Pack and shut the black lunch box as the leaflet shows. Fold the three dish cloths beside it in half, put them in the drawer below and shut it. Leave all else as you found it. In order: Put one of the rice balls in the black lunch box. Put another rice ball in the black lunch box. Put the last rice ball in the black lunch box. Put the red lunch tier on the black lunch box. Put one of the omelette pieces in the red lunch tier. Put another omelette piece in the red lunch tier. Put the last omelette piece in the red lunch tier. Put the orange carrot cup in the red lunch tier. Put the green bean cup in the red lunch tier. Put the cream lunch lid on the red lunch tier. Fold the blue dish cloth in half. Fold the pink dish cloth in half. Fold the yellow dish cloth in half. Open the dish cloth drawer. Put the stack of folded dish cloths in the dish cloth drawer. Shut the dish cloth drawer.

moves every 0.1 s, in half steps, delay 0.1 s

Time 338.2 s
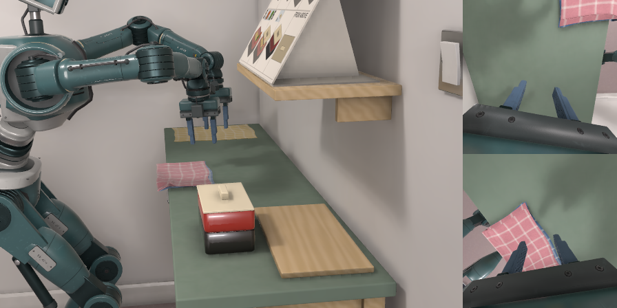C515 R478605684506600506599495484054e455539608 L487604738504600492401505516053e422527777

R520508549501508504500 L536508546501508506500
R514506540503506504500 L528508537503508504500
R510504527503504504500 L520506527502506502500
R505502513500502502500 L511502512
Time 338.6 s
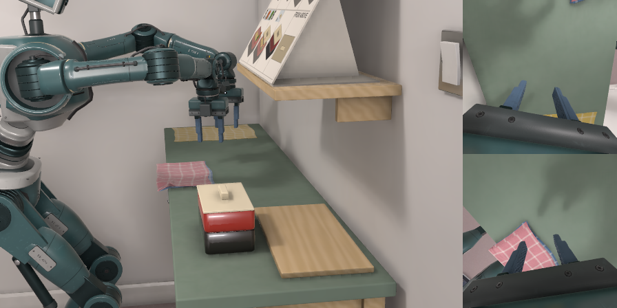C515 R482607694502600506598499479054e457542620 L495606748499600492402501522053e426533774

R501502504500502500500
hold
hold
L500500502
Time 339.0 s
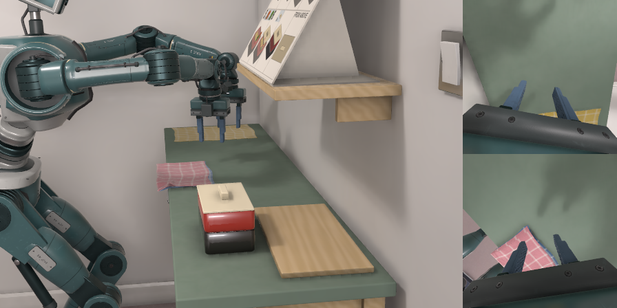C515 R483607696502600507597500477054e457542622 L496606749499600493403500523053e426534773

hold
B501501502
B505506509
B510514519
